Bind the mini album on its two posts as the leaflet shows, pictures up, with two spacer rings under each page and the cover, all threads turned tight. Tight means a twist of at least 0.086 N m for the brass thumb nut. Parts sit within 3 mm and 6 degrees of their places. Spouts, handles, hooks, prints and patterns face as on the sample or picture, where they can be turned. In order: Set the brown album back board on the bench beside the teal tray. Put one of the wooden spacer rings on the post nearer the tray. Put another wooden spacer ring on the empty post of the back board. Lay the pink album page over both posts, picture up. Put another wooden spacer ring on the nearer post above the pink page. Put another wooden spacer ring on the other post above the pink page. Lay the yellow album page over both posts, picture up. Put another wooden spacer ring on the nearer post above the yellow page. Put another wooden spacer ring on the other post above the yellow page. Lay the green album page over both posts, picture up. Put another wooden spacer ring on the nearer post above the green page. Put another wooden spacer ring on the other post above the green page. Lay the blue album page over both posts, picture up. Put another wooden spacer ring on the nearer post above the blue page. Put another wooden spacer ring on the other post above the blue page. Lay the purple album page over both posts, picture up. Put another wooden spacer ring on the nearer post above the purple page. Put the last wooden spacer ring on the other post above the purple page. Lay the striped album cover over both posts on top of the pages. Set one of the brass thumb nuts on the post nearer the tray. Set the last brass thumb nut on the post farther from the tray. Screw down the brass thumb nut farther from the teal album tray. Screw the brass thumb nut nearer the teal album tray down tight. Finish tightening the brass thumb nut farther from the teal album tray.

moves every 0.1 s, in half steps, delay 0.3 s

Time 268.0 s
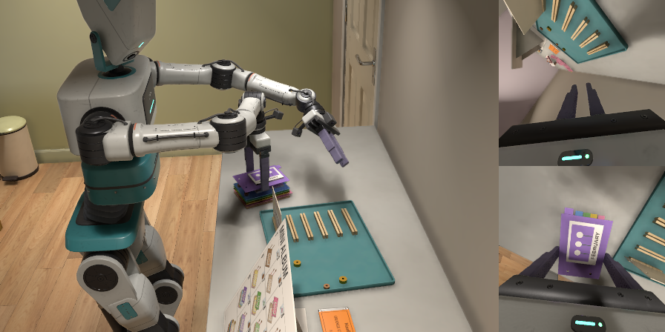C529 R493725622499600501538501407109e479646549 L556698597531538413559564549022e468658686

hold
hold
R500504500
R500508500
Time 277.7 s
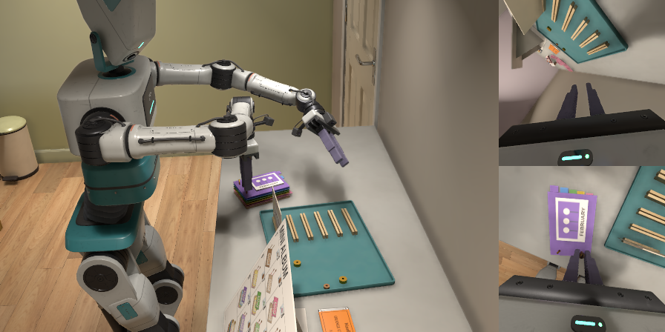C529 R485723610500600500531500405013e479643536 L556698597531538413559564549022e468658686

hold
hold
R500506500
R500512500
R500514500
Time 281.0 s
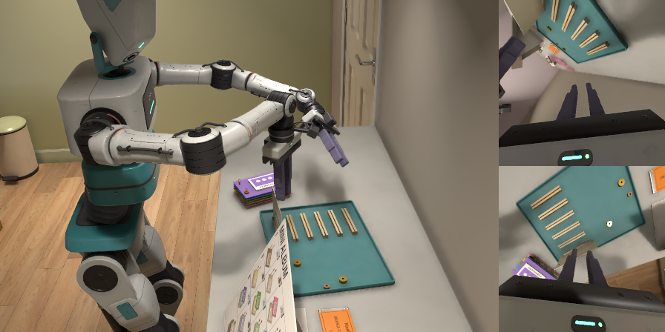C529 R512703561500600501446501416024e468633501 L556698597531538413559564549022e468658686

R532524428500536500500
R533528430500536500500
R533532430499536498500
R532538428499536498500
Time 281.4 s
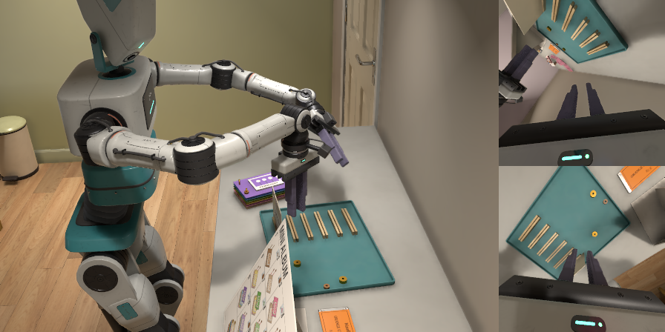C529 R520706545500600500425500434024e464636495 L556698597531538413559564549022e468658686

R531542427499536498500
R531550427499536498500e496514495
R529556431500534500500
R525556442500528500500
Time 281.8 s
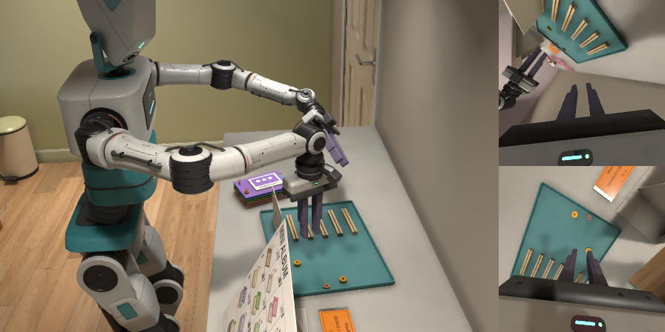C529 R527713530500600500410500457024e462640492 L556698597531538413559564549022e468658686

R518554455499522498500
R511542473499514498500
R504528486499506498500
R502514496
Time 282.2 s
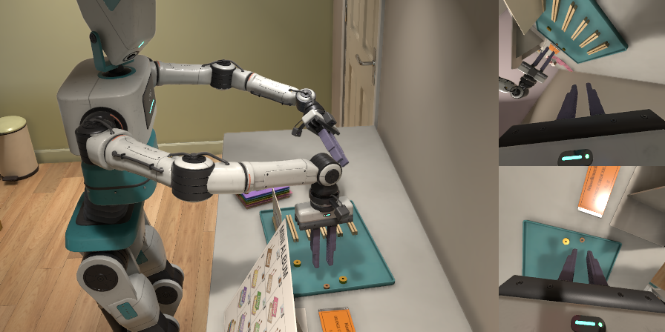C529 R533725515499600500402499481024e463644492 L556698597531538413559564549022e468658686

hold
hold
hold
R500510503
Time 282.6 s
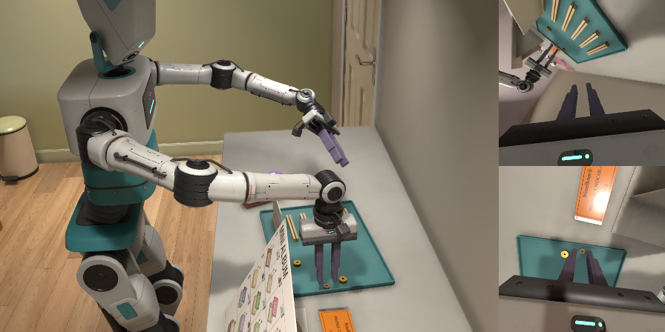C529 R534732511500600500401500488024e463648493 L556698597531538413559564549022e468658686

R498522504
R500526503
R500520500
R500512500
R500504500
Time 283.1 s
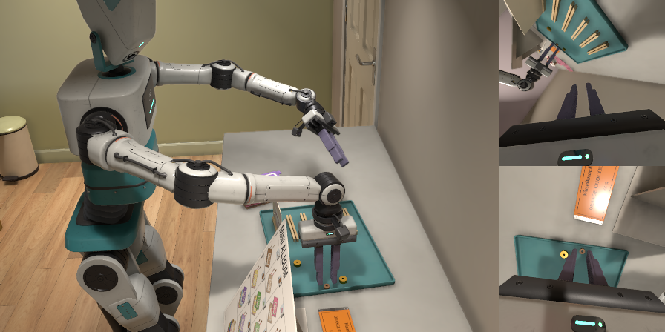C529 R534734511500600500401500488024e463649493 L556698597531538413559564549022e468658686

hold
R500500500500500500476
hold
hold
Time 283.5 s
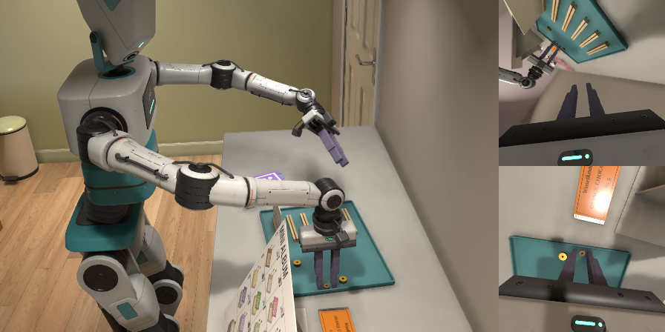C529 R534737511500600500401500488024e464650494 L556698597531538413559564549022e468658686

hold
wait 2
R500496500
R500484500
R500470500
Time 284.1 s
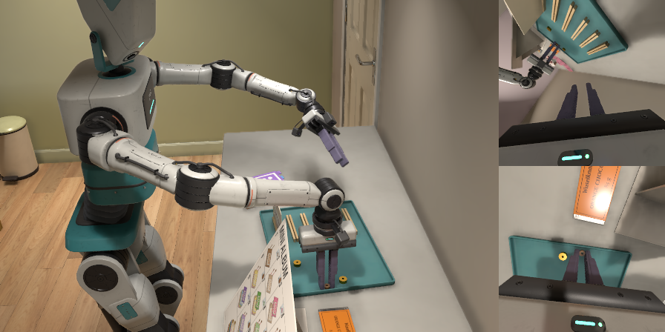C529 R534737511500600500401500488014e464650494 L556698597531538413559564549022e468658686

R498456501
R498448507
R492446522
R485446543
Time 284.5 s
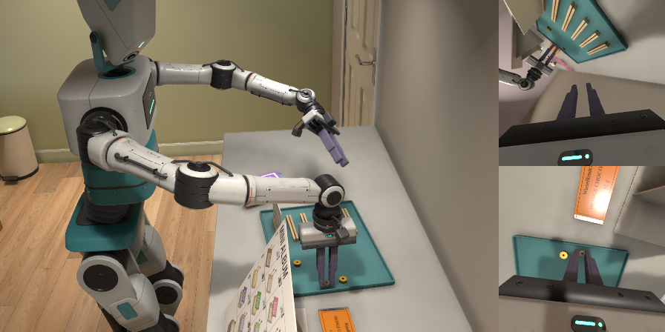C529 R534734511500600500401500488014e463649493 L556698597531538413559564549022e468658686

R477446564
R470448578
R467452586
R465458590
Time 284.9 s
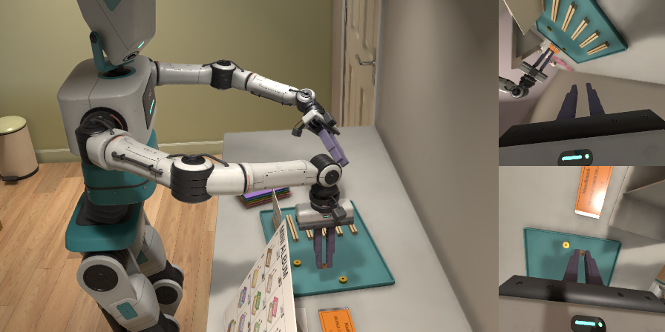C529 R533722516501600500401500488014e462643491 L556698597531538413559564549022e468658686

R462464593e513478520
R459468592501498502500e512474521
R459472592
R459476592
